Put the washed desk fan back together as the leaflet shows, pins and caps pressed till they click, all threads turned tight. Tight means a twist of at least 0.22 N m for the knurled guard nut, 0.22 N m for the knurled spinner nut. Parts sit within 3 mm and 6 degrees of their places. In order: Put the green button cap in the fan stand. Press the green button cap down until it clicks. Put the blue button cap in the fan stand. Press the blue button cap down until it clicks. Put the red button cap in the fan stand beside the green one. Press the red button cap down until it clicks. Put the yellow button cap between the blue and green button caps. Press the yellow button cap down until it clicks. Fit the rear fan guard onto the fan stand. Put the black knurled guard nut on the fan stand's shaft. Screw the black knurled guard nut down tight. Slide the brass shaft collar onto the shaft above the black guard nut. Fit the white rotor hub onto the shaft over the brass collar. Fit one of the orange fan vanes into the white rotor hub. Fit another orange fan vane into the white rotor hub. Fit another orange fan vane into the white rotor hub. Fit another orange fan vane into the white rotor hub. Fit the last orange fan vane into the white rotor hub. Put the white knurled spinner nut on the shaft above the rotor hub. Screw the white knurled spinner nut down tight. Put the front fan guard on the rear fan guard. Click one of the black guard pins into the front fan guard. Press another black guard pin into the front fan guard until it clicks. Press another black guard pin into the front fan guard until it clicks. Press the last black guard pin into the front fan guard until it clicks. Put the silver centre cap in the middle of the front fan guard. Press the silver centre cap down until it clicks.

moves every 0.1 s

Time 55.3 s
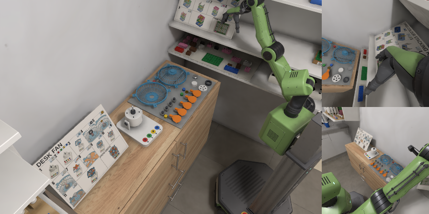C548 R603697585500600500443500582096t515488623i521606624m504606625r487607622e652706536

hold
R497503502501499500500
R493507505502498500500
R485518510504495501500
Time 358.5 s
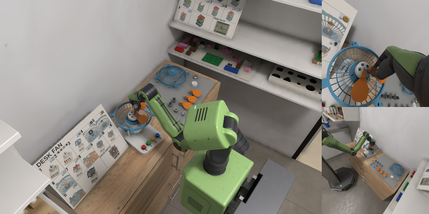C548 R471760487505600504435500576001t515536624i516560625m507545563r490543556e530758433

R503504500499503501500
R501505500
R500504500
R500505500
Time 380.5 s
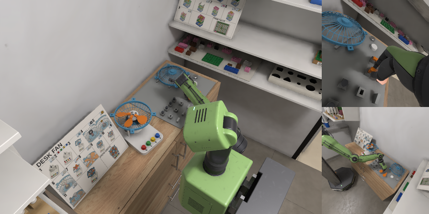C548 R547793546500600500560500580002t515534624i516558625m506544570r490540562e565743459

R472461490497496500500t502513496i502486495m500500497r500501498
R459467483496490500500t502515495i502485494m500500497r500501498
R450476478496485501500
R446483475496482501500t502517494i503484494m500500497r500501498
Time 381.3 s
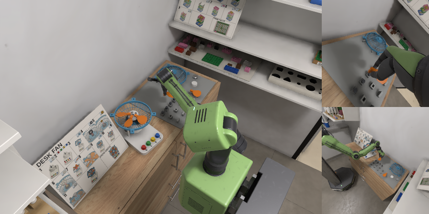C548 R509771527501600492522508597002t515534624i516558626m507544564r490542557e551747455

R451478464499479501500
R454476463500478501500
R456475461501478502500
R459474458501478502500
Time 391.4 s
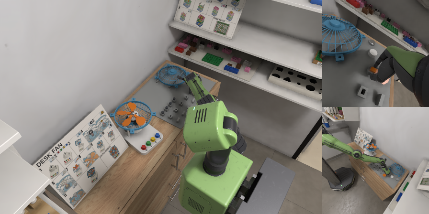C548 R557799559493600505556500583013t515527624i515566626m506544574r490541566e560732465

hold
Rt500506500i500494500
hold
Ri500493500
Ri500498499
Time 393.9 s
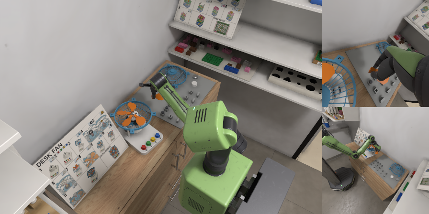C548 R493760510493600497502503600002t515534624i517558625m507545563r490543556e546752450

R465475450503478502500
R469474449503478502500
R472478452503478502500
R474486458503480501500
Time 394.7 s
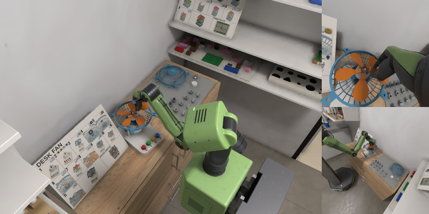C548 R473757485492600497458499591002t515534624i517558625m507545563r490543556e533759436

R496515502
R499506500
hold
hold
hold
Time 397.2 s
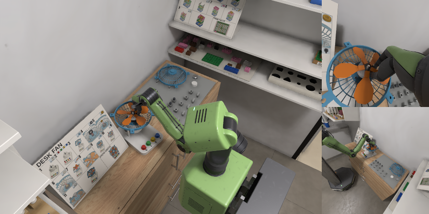C548 R472765486494600497456500590006t515532624i516559625m507545563r490543556e535762433

Rt500493500i499509500m500499505r500498504
Rt501492500i499510500m500499504r500497506
Ri499509500m500499507r500498507
Rt500499500m500500504r500499506
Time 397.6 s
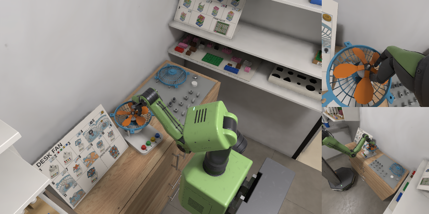C548 R472765486494600497456500590018t515524624i515570625m507544569r490541562e535762433

Rt500502500i500499500m500501504
Rm500500502r500500503
R500499499499500500500m500500502
R499497498495503498500m500500502r500500501
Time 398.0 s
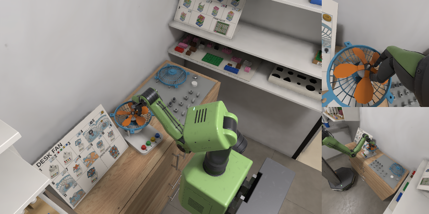C548 R472765486494600496456501590015t515526624i515568625m507544571r490541566e535762433

R498495497489506495500
R496495497486509494500m500500502
R495497497486509495500
R495498499489509496500
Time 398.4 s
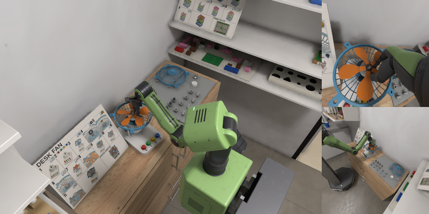C548 R471763484500597477469522592014t514527624i515568625m507544574r490540566e527755437

R495498501492507497500i500499501
R494499501
R494500501
R496500501500499500500
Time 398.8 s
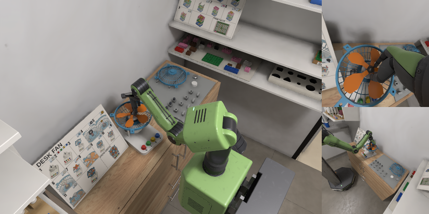C548 R469763484501596472473527592014t515526624i515568626m507544574r490540566e524752438

R497500501
R498500500500499500500
R499500500
Ri500500499
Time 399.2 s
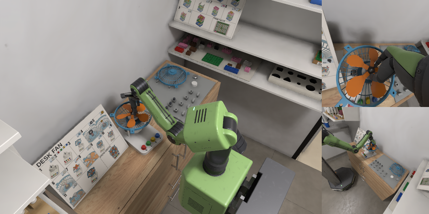C548 R468763484501596472472528592014t515526624i515567626m507544574r490540566e523751438

hold
hold
R500497500
R500495500
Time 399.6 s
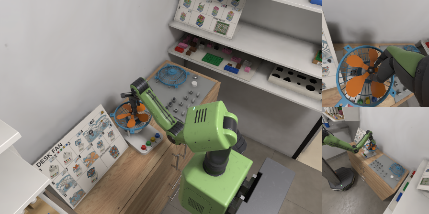C548 R468763484501596472472527592014t515526624i515567625m507544574r490540566e523751439

R500492500
R500492500
R500494500
hold
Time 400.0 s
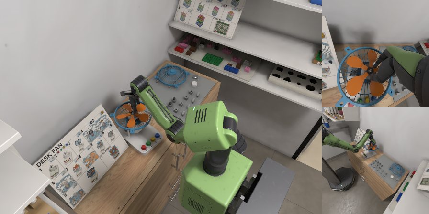C548 R468760485501596472472527592014t515526624i515567625m507544574r490540566e522750439

hold
hold
R501494499502498501500t500490500i500510500
R504489498504496501500t500487500i500513500
R516487499509496502500
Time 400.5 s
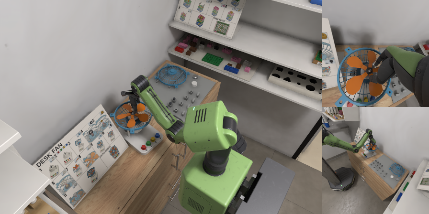C548 R468758484501596474470525592022t515522624i515572625m507544574r490540566e522750440

R531490501513498503500
R546499505513504502500
R555507510511511500500
R559511513510516498500
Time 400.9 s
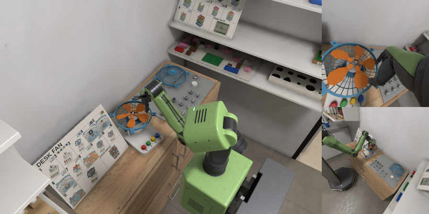C548 R486756487498600493474506596034t515513624i515580625m507544574r490540566e539758440

R559511513509517498500
R561507510510517498500
R561503506512516498500
R558498502513514498500
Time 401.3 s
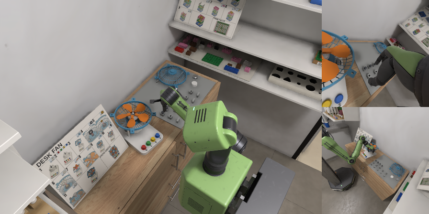C548 R511760492500600509499491600034t515513624i515580625m507544574r490540566e566760443

R550495499512511498500
R535494498509507498500
R521495497506504499500
R510497498503502499500
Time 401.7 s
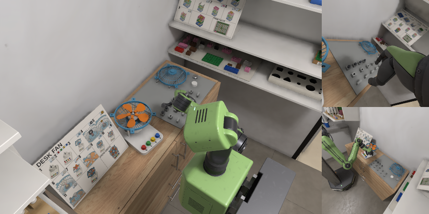C548 R527757491504597523510477597034t515513624i515580625m507544574r490540566e585755445

hold
hold
hold
R499498500
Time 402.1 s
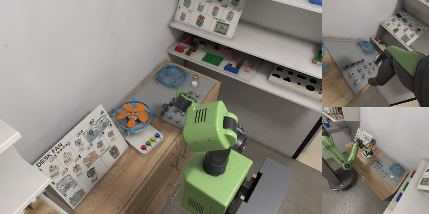C548 R528757491504597523510476597034t515513624i515580625m507544574r490540566e587754445

R500491500e500491500
R500483500e501482500
R500477500e501477500
R500478499e500478500
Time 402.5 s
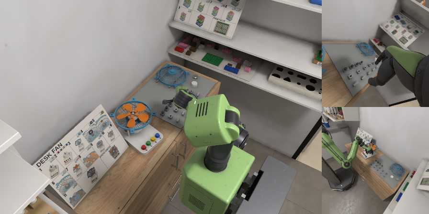C548 R528749491505597523510476597034t515513624i515580625m507544574r490540566e586748445

R500482500e501481499
R500491500e502489499
hold
hold
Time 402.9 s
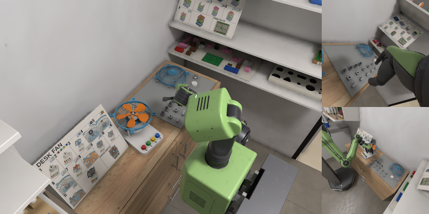C548 R528746491504597523510477597034t515513624i515580625m507544574r490540566e587743445

hold
hold
B500500502
B500500507
B500500516
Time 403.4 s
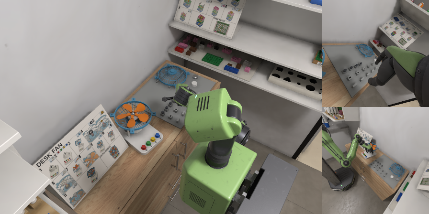C548 R528746491504597523510476597034t515513624i515580625m507544574r490540566e586743445

B500500527
R498500500 B500500536
B500500545
R499500500500500500500 B500500553
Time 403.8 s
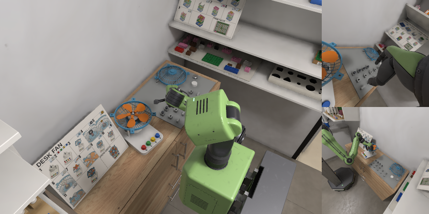C548 R513746488502597523500477597034t515513624i515580625m507544574r490540566e575743448

B500500560
B500500566
R499499499 B500500571
B500500577
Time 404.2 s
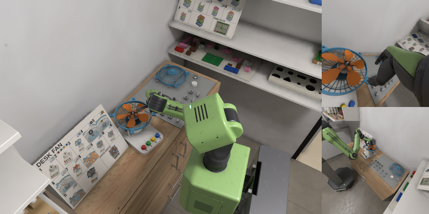C548 R486746478497597523481477595034t515513624i515580625m507544574r490540566e555743451

B500500580
B500500582
B500500584
B500500584
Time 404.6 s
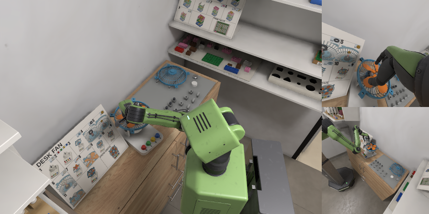C548 R456746459492597522459477588034t515513624i515580625m507544574r490540566e529743449

B500500583
B500500580
B500500576
B500500573
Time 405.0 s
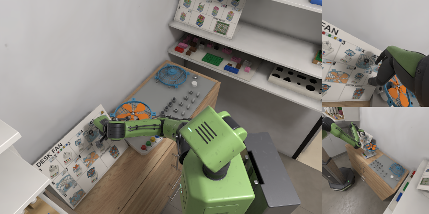C548 R431746434487597519439477576034t515513624i515580625m507544574r490540566e505743441

B500500567
B500500560
B500500552
R501500500 B500500545
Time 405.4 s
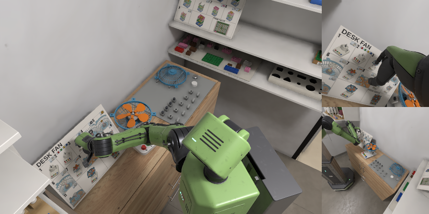C548 R418746413484597517428477565034t515513624i515580625m507544574r490540566e489743431

B500500536
B500500526
R500500500 B500500517
R500500501 B500500508
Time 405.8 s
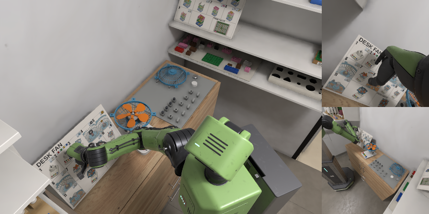C548 R413746400482597515422477558034t515513624i515580625m507544574r490540566e482743426

B496500507
B489500513
B479500525
B471499537
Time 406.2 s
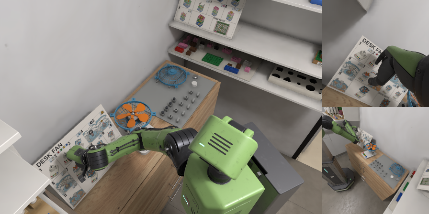C548 R414746395482597515419477554034t515513624i515580625m507544574r490540566e483743425

B463498548
R502499499 B456498557
B449497563
B443497570
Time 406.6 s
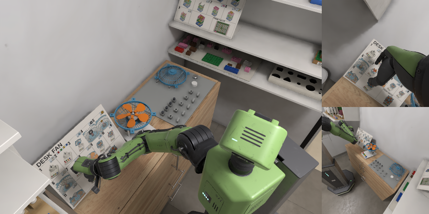C548 R424746380480597512412477541034t515513624i515580625m507544574r490540566e487743421

R501499500 B439496576
B438496579
B436495582
B436495581
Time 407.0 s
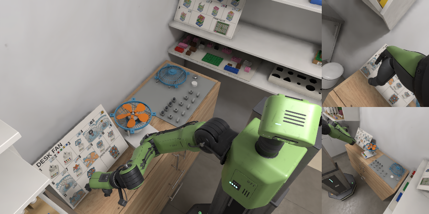C548 R440746365478597507405477522034t515513624i515580625m507544574r490540566e494743416

B437495579
B439495575
B443496570
B448496563
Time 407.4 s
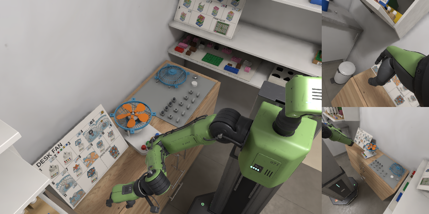C548 R461746351477597502403477500034t515513624i515580625m507544574r490540566e502743414

B454497557
R499501499 B461498548
B469498538
R499501499 B477499529
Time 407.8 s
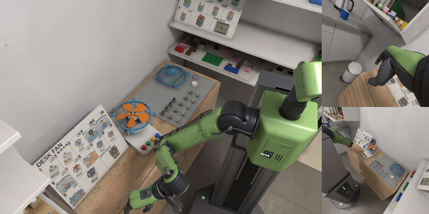C548 R478746345477597498404477484034t515513624i515580625m507544574r490540566e507743413

B486499517
R499501500
B499499498
B499499491
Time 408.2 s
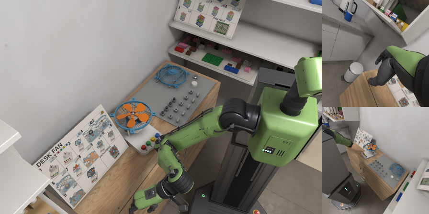C548 R482746345476597497405476480034t515513624i515580625m507544574r490540566e509743415

B498499484
R501499501 B497499477
B496499469
B495499463
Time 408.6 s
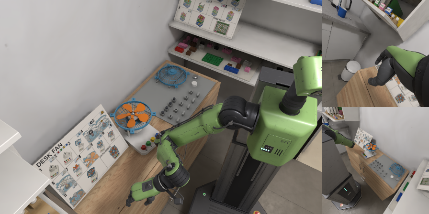C548 R479746354476597499404476486034t515513624i515580625m507544574r490540566e509743422

R500500501 B494499456
B493499450
B493500444
R500499501500500500500 B492500439
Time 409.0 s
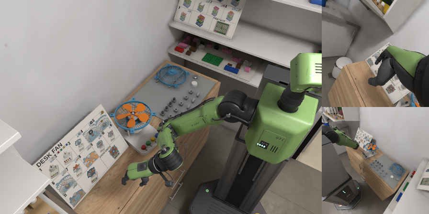C548 R473746377476597502403476500034t515513624i515580625m507544574r490540566e513743440

B491500434
R500500500 B491500429
B490500424
B490500420
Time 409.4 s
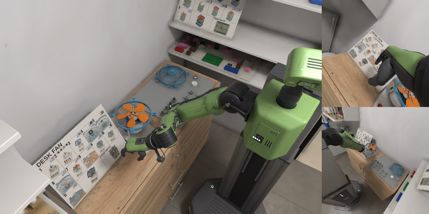C548 R471746408477597507405476519034t515513624i515580625m507544574r490540566e522743462

B489500416
B489500414
B488500412
B488500409
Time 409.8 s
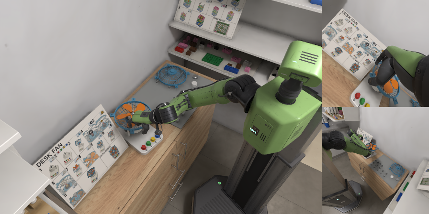C548 R476746447480597512412476541034t515513624i515580625m507544574r490540566e539743487

R501499501 B488500408
B488500407
B488500408
R500500500 B488500409
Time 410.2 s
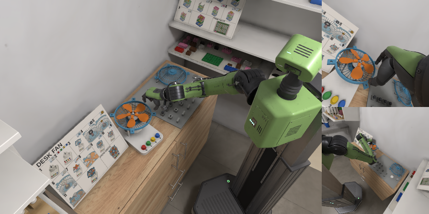C548 R490746481483597516423476560034t515513624i515580625m507544574r490540566e563743508

B488500410
B488500410
B488500413
B488500416
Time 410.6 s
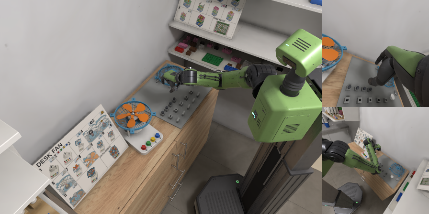C548 R516746517488597520443476579034t515513624i515580625m507544574r490540566e591743522

B489500419
B490500423
B490500428
B491500433
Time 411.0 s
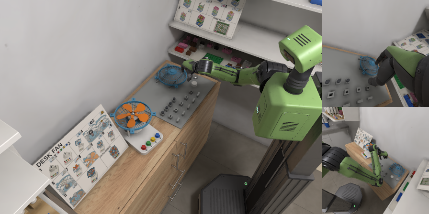C548 R543746539492597523461476589034t515513624i515580625m507544574r490540566e617743528

R500499499 B492500438
B492500444
B493500451
B494499457
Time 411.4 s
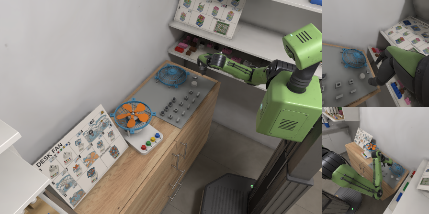C548 R563746551496597523474476594034t515513624i515580625m507544574r490540566e637743529

B495499463
R499500500 B495499471
B496499478
B497499486
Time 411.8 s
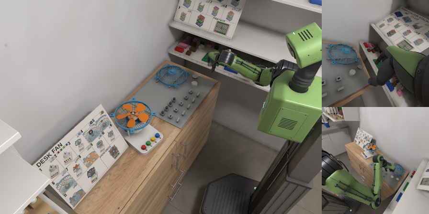C548 R578746557498597524483476596034t515513624i515580625m507544574r490540566e648743528

R499500500 B499499493
hold
hold
hold
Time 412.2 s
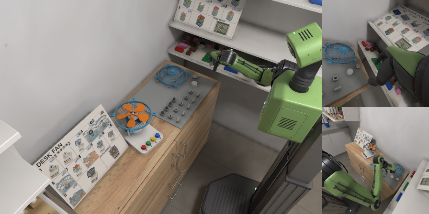C548 R581746558499597524486477596034t515513624i515580625m507544574r490540566e649743528

hold
hold
hold
R497505504499502500500 B500500500
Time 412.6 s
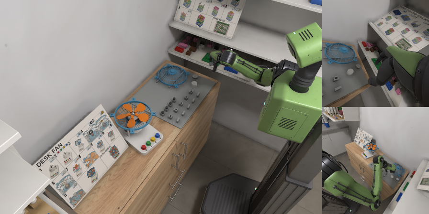C548 R581746558498597524485477596034t515513624i515580625m507544574r490540566e649743528

R494511509496504500500
R489523517493507501500
R484534523491510501500
R482543527489510501500
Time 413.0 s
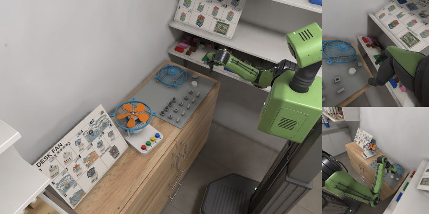C548 R578753563499599516493484598034t515513624i515580625m507544574r490540566e644746526

R480549527489508500500
R480553526491503500500
R482553524494498500500
R485549521497494501500
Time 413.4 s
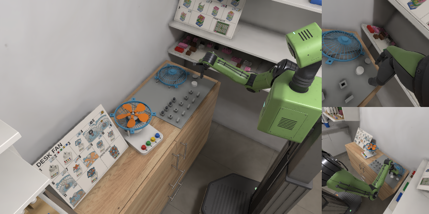C548 R569777575501600501500499600034t515513624i515580625m507544574r490540566e635749522

R488544518499492501500
R492532513500493501500
R494519509501495501500
R497508505501497501500
